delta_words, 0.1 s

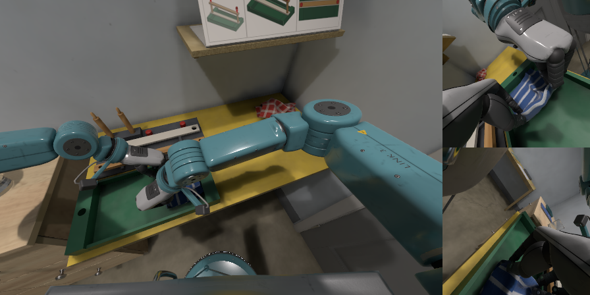R -168 432 138, -6 98 19, -94 1 -34, 0, tips 13 35 125, 17 50 125, 7 45 63. L -200 432 228, 0 100 0, -94 0 -34, 0, tips 15 -35 125, 17 -51 125, 7 -45 63. Base. Head -2 52. Camera 480, 0 79 62, 100 0 0

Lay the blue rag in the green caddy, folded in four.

R left 16 down 16 near 6 tipaway 0t502516496i502488495m500500500 L left 16 down 17 near 6 tipaway 0 open 1t501488496i502512496m500500500 B500500500 E500499
